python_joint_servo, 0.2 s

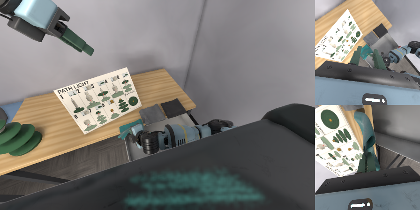R joints 50 22 -84 110 -5 -64 -10, 417 35 876, 70 39 -59, -62 -7 -78, 3. L joints 108 33 -58 104 -89 93 26, 454 83 1318, 39 -41 -83, -73 -68 -1, 35. Torso joints 510. Base. Head -17 49. Camera 97 -23 1433, 63 -19 -75, -29 -96 0
right.servo_j([0.866, 0.388, -1.466, 1.920, -0.088, -1.119, -0.176])
right.gripper.move(0.003)
left.servo_j([1.887, 0.568, -1.006, 1.815, -1.553, 1.629, 0.461])
left.gripper.move(0.035)
torso.move(0.510)
base.move(0.000, 0.000, 0.000)
head.move(-0.299, 0.849)

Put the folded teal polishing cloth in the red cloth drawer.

right.servo_j([0.880, 0.412, -1.477, 1.982, -0.020, -1.168, -0.172])
right.gripper.move(0.000)
head.move(-0.297, 0.847)
